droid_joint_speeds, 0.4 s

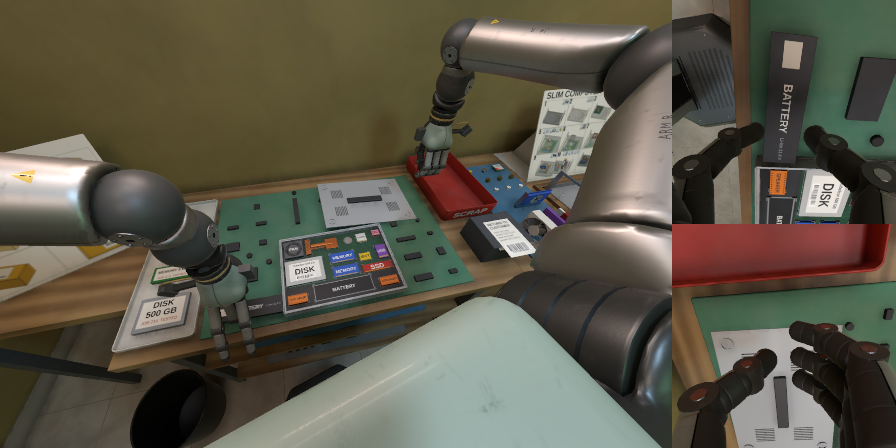R joints 133 58 -140 82 -82 23 -61, 526 -513 135, 0 1 -100, -97 22 0, 10, tips 0 -15 144, 23 13 147, 0 13 147, -23 13 146. L joints 122 21 -114 132 -62 13 6, 372 70 80, 3 -1 -100, 97 -22 3, 32, tips 0 26 145, 23 -102 129, 0 -24 147, -23 -102 129. Torso joints 628. Base. Head -25 50. Camera 124 -34 550, 58 -27 -77, -42 -91 0

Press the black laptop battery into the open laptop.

[0.00, 0.00, 0.00, 0.00, 0.00, 0.00, 0.00, 0.92, 0.000, 0.000, 0.000, 0.000, 0.000, 0.000, 0.000, 0.000, 0.000, 0.000, 0.000, 0.000, -0.06, -0.02, -0.04, -0.01, 0.01, -0.07, -0.06, 0.75, 0.000, 0.000, 0.000, 0.000, 0.000, 0.000, 0.000, 0.000, 0.000, 0.000, 0.000, 0.000, 0.000, 0.000, 0.000, 0.000, 0.00, 0.00]
